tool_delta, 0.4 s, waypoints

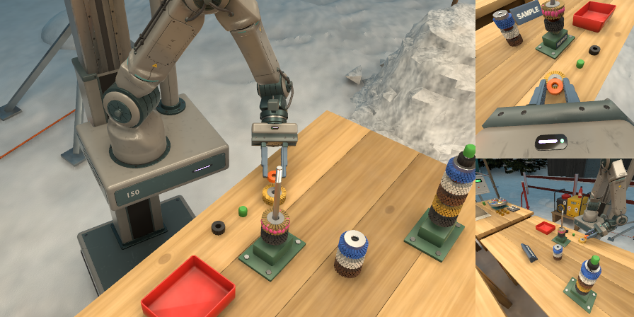R 92 813 860, -1 57 -82, -100 0 1, 33. Camera 869, 0 67 75, 100 0 0

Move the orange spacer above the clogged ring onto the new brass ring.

R504499531500500500495
